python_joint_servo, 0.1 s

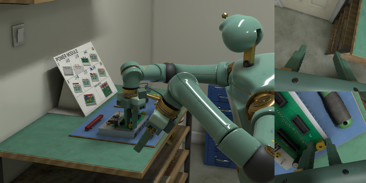R joints 101 28 -75 93 -141 128 146, 566 -124 62, 0 0 -100, -79 61 0, 25. L joints 78 76 -31 126 -132 111 -4, 515 346 184, 53 -11 -84, -21 -98 0, 60. Torso joints 162. Camera 491 1568 702, 3 -96 -29, -100 -3 1
right.servo_j([1.762, 0.494, -1.307, 1.631, -2.460, 2.234, 2.544])
right.gripper.move(0.025)
left.servo_j([1.370, 1.331, -0.548, 2.195, -2.306, 1.929, -0.069])
left.gripper.move(0.060)
torso.move(0.162)

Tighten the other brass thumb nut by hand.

right.servo_j([1.798, 0.505, -1.355, 1.636, -2.393, 2.170, 2.151])
